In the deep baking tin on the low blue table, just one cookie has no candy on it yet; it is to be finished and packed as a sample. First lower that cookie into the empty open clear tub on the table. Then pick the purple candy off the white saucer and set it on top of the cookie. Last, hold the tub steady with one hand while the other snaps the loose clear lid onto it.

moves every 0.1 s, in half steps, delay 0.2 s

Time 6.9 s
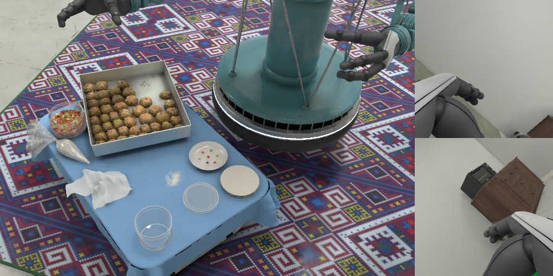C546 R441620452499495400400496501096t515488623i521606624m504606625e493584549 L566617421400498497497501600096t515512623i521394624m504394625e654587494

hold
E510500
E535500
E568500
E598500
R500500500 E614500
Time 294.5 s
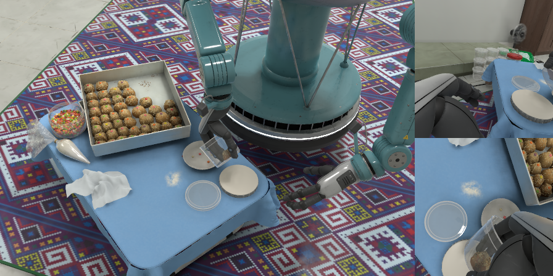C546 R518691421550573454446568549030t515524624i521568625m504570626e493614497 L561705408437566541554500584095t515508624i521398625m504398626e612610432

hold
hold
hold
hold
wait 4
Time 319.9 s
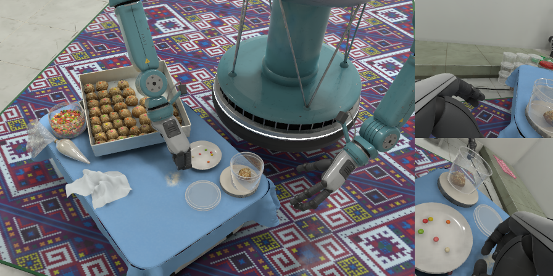C546 R487710428500600500549500413003t518534607i519560608m506544574e458602484 L561705408427566519525500597095t515508624i521398625m504398626e626613446

R500504500
R500506500
R500508500
R500508500
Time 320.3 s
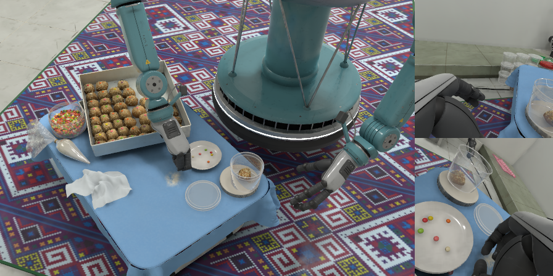C546 R487711428500600500548500412003t518534607i519560608m506544574e459603485 L561705408427566519525500597095t515508624i521398625m504398626e625613446

R500508500
R500508500
R500510500
R500508500
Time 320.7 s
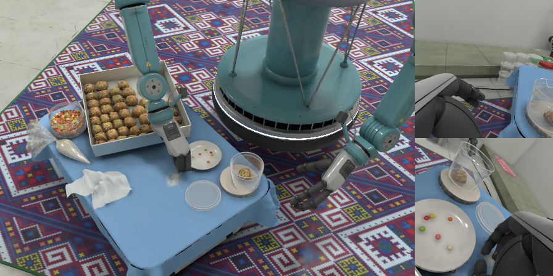C546 R487713428500600500548500412003t518534607i519560608m506544574e462605485 L561705408427566519525500597095t515508624i521398625m504398626e625613446

R500506500e518508507
R500504500e512506506
hold
hold
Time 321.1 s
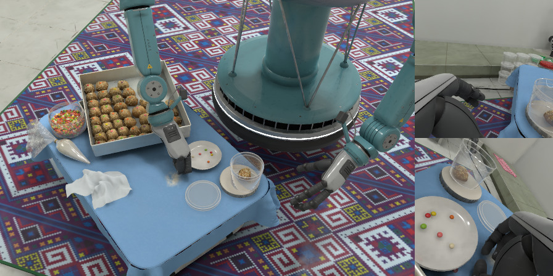C546 R487714428500600500548500412003t518534607i519560608m506544574e465606486 L561705408427566519525500597095t515508624i521398625m504398626e625613446

hold
hold
R500500500501502502500
R500498500504506502500
R498496501510510503500
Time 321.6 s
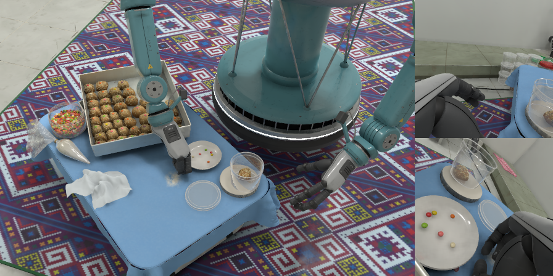C546 R487714428500600500548500412003t518534607i519560608m506544574e464606486 L561705408427566519525500597095t515508624i521398625m504398626e625613446

R496498505514514505500
R493498508516518508500e468466429
R492500513519520509500e480468433
R491502519518522507500
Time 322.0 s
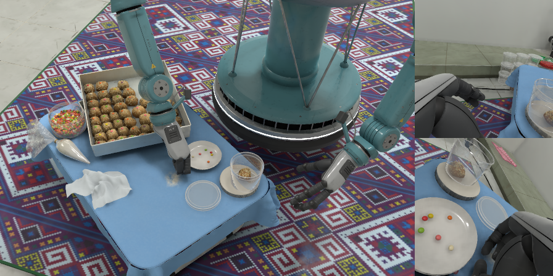C546 R486713429497600508538509408003t518534607i519560608m506544574e458600475 L561705408427566519525500597095t515508624i521398625m504398626e625613446

R493502518515524504500
R497502517512522503500
R498502514510520503500
R500502510506516501500
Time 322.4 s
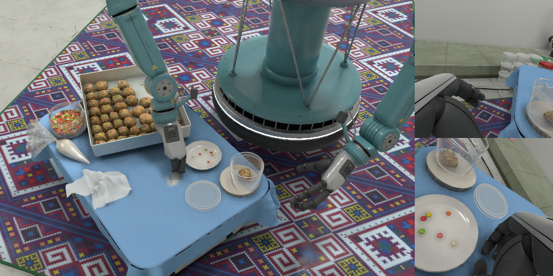C546 R484714433495598520522521405003t518534607i519560608m506544574e456597468 L561705408427566519525500597095t515508624i521398625m504398626e625613446

R500500507503512500500
R504500505503506500500
R504500502
R507500500
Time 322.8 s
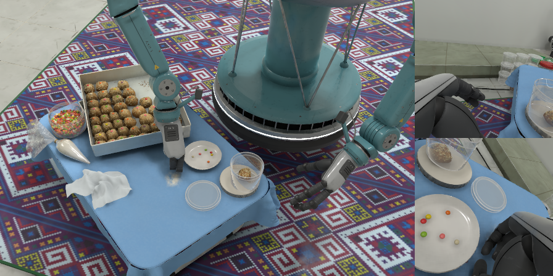C546 R485714435497597524513524404003t518534607i519560608m506544574e456597467 L561705408427566519525500597095t515508624i521398625m504398626e625613446

R511500502
R514500502
R515500504
R517500503
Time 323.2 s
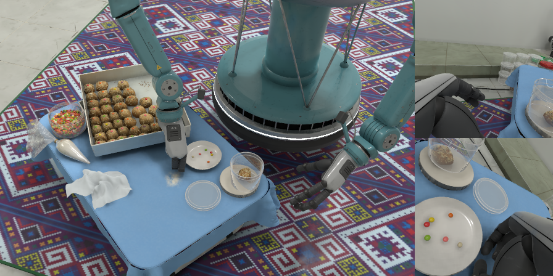C546 R487714435497597524513524404003t518534607i519560608m506544574e457597467 L561705408427566519525500597095t515508624i521398625m504398626e625613446

R518500501
R518500501
R517500503
R514500502
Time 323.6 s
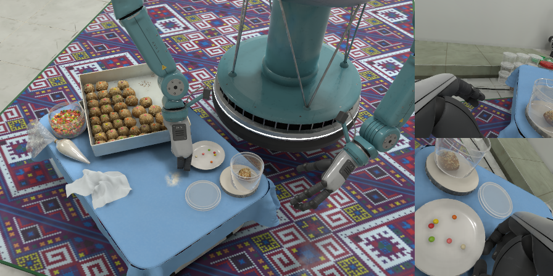C546 R490714435497597524513524404003t518534607i519560608m506544574e458598467 L561705408427566519525500597095t515508624i521398625m504398626e625613446

R513500501
R510500500e505500494
R506500501e505500494
R503500500e502500496
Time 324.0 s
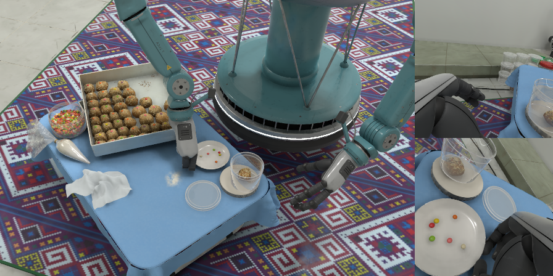C546 R493714436497597524513524404003t518534607i519560608m506544574e459599466 L561705408427566519525500597095t515508624i521398625m504398626e625613446

hold
hold
hold
hold
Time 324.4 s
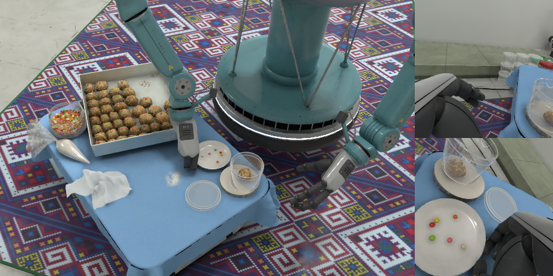C546 R493714436497597524513524404003t518534607i519560608m506544574e459599466 L560705408427566519525500597095t515508624i521398625m504398626e625613446

R500500500500502500500
R497500500500504500500
R496498501500508500500
R494496499500514500500
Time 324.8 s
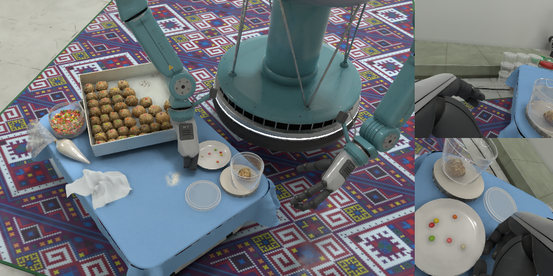C546 R493714436497597524512524404003t518534607i519560608m506544574e459599466 L561705408427566519525500597095t515508624i521398625m504398626e625613446

R494496499500518500500
R492496499500520500500
R490494500500522500500
R491494501500526500500
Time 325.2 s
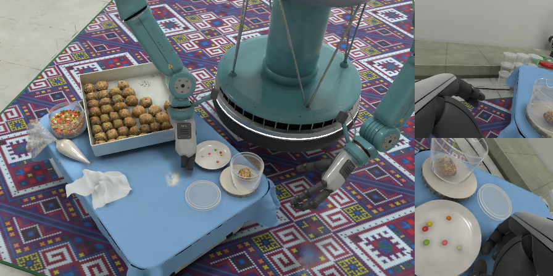C546 R492713436500597524500524403003t518534607i519560608m506544574e458599468 L561705408427566519525500597095t515508624i521398625m504398626e625613446

R492494503498528501500
R490496503494532502500
R491496504492534503500e501508519
R492498506492532503500e505508516
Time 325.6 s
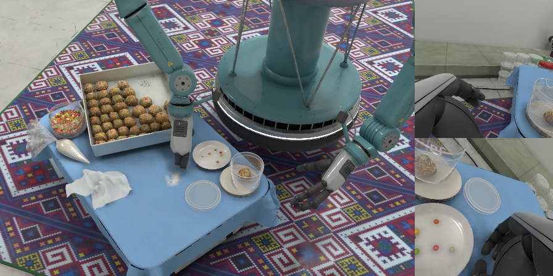C546 R490712436504597522480522405003t518534607i519560608m506544574e458599471 L561705408427566519525500597095t515508624i521398625m504398626e625613446

R494498505494532502500e507510517
R496500505492532503500e510512517
R498502507491530504500
R499502506489526508500
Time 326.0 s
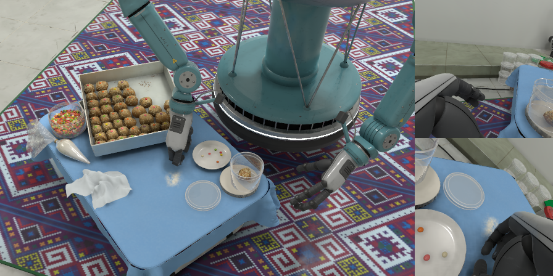C546 R489711437507599516457517411003t518534607i519560608m506544574e459601475 L560705408427566519525500597095t515508624i521398625m504398626e625613446

R498502504488522511500
R501504504488520511500
R498504504490516510500
R500502503491512509500
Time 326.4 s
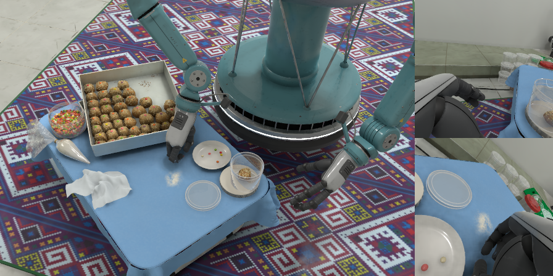C546 R488712438502600506442507419003t518534607i519560608m506544574e464605478 L561705408427566519525500597095t515508624i521398625m504398626e626613446

R498502501495508506500
R500502500495506504500
hold
hold
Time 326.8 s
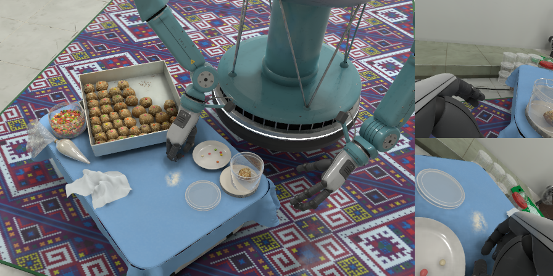C546 R488712438498600502436500423003t518534607i519560608m506544574e467607479 L561705408427566519525500597095t515508624i521398625m504398626e626613446

hold
R501506502
R502512503
R502510503
hold
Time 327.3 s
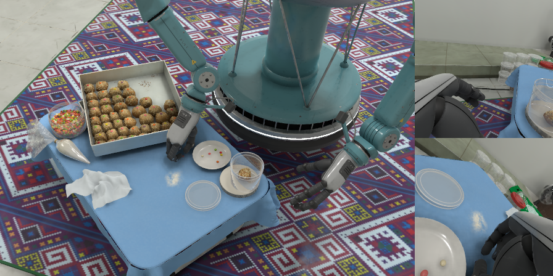C546 R488713438498600501436500423003t518534607i519560608m506544574e468607480 L561705408427566519525500597095t515508624i521398625m504398626e626613446

hold
R499504498
R499508498
R499508498
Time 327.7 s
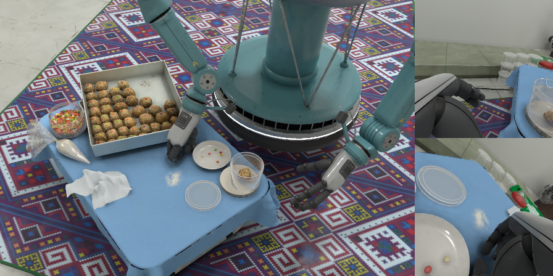C546 R488714438498600501436500423003t518534607i519560608m506544574e469608479 L561705408427566519525500597095t515508624i521398625m504398626e626613446

hold
hold
R498500501
Ri499500500
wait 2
R500502500
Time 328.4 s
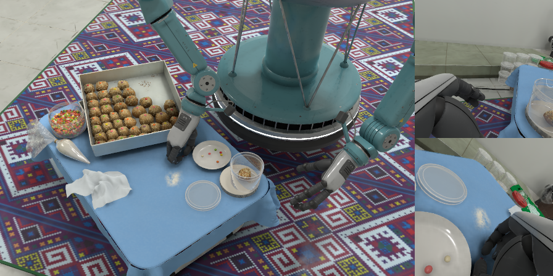C546 R488715438498600501436500423003t518534607i518559608m506544574e470608479 L561705408427566519525500597095t515508624i521398625m504398626e626613446

hold
R500502500
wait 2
Rt500505500i501496501
hold
Ri501495500
Ri500495500
Rt500501500i500495500
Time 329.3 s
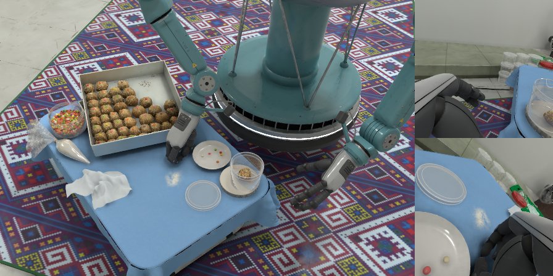C546 R488715438498600501436499423000t518538607i519556608m506543574e470608479 L561705408427566519525500597095t515508624i521398625m504398626e626613446

Rt500497499i500500499
Rt500499499i500500499m500500498
Rt500502499i500498499m500500497
Rt500502499i500497500
